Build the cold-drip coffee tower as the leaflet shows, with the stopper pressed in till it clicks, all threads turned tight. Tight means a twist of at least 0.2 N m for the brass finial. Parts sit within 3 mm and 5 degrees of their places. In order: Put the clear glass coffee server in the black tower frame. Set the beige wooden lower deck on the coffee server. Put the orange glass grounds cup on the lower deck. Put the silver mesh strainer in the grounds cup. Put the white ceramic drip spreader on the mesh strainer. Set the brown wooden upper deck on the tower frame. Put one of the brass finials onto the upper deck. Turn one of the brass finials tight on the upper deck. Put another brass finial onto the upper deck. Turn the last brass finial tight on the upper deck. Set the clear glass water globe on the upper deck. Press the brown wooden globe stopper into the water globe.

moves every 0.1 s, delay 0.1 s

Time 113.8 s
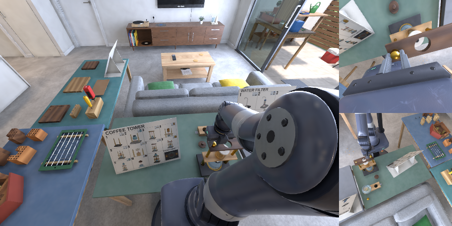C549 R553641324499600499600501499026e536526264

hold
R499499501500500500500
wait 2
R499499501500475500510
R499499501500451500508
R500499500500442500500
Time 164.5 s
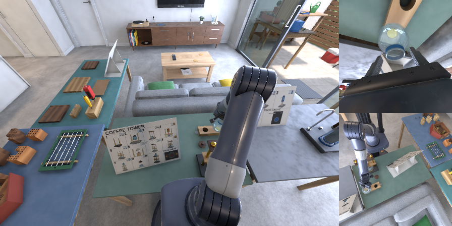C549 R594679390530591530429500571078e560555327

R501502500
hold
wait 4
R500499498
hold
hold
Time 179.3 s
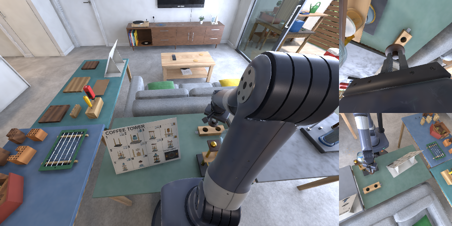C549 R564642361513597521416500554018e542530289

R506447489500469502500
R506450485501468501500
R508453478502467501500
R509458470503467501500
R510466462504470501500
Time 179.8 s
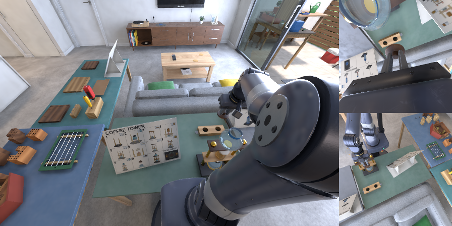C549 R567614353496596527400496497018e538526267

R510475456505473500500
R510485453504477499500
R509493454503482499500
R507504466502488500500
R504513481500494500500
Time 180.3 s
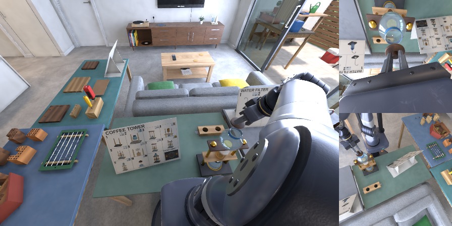C549 R572603330483593532411499455018e526528253

R502511492499498500500
R501505498
hold
hold
R501500500
hold
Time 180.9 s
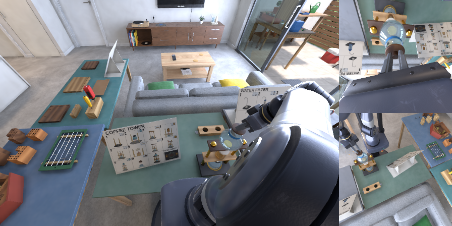C549 R573607327482593531412499452018e524528253

hold
R501501500
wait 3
R499505501
R499510501
R499511501
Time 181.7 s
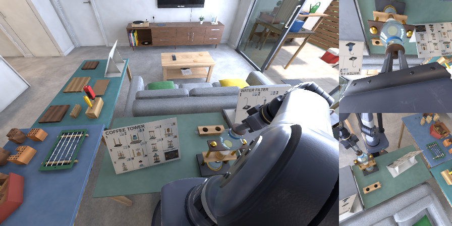C549 R573608327482593531412499452018e524528253

R500510501
R500509500
R500509500
R500509500
R500512500
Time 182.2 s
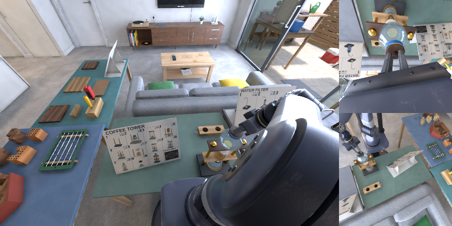C549 R573613327482593532412499452018e526527254

hold
hold
R500506500
R500502500
R500498500
R500495500
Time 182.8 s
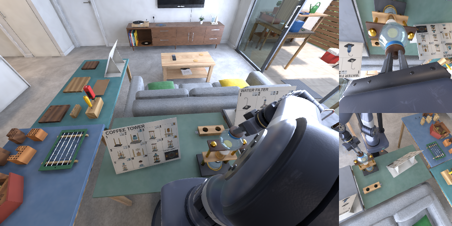C549 R573613327482593532412500452018e526527254

R500494501
hold
hold
hold
R501503500
R501506500
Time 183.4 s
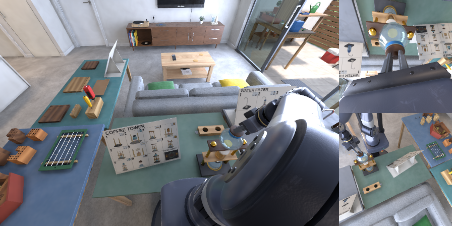C549 R572612327482593531412499452018e526527254

R500504500
hold
R500501500
hold
R500501500500500500517
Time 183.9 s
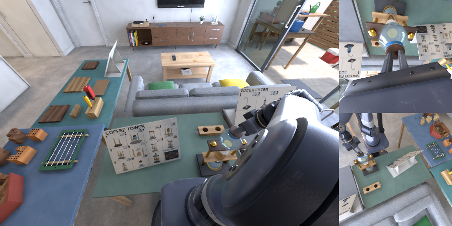C549 R573613327482593531412499452018e526527254

hold
hold
hold
hold
hold
R502489496
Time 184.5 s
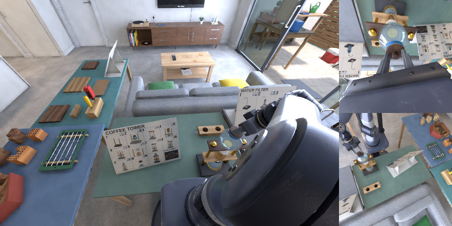C549 R573613327483593532412500452035e526527254

R507477492
R520471488
R532469485
R539470484
R538472485
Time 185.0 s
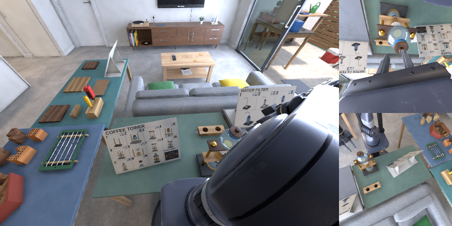C549 R583600321482593532412500452035e524527255

R531478488
R522485492
R511492496
hold
R500500500
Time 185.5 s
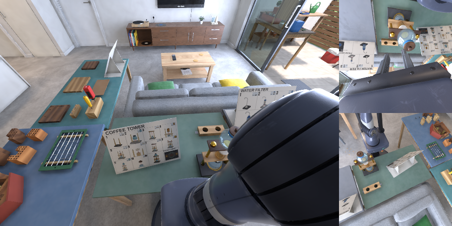C549 R595591316482593532412500452035e529526261

hold
hold
hold
hold
hold
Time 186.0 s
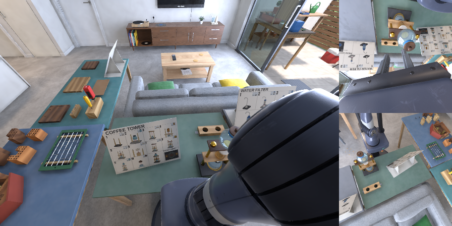C549 R595591316483593532412500452035e529526261

hold
hold
hold
hold
hold
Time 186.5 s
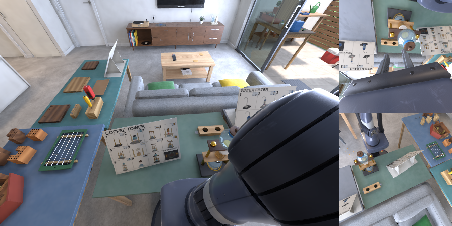C549 R595591316483593532412500452035e529526261

done
